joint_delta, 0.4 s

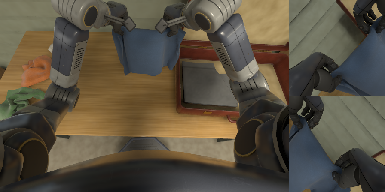R joints 32 57 -52 117 33 -98 28, 501 -116 1135, 20 -2 -98, 94 29 19, 3, tips 17 44 121, 21 62 125, 4 62 125, -13 58 122, -28 59 109. L joints 12 49 -36 110 22 -99 15, 518 59 1135, 21 -1 -98, -90 40 -20, 3, tips 17 -44 122, 21 -63 126, 4 -61 125, -13 -58 122, -28 -58 109. Torso joints 656. Base. Head -3 66. Camera 94 -4 1494, 40 -2 -91, -5 -100 0

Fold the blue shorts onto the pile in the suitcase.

R497530516476524502495497t501519491i500484494m500494498r500499500l500501500 L485532510472509499503497t501481491i499518494m500507497r500501500l500500500 B500500500
